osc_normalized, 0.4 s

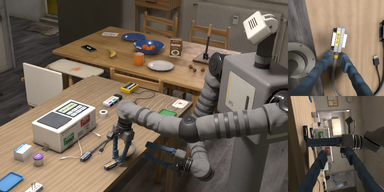R 443 -125 907, 77 -62 17, -7 18 98, 47. L 551 -214 831, 15 -4 -99, 39 -91 10, 21. Camera 976 1157 1871, -33 -83 -45, -94 35 3

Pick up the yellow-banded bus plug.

[0.000, 0.000, 0.000, 0.000, 0.000, 0.000, 0.25, 0.005, 0.001, -0.059, 0.000, 0.000, 0.000, 0.66]
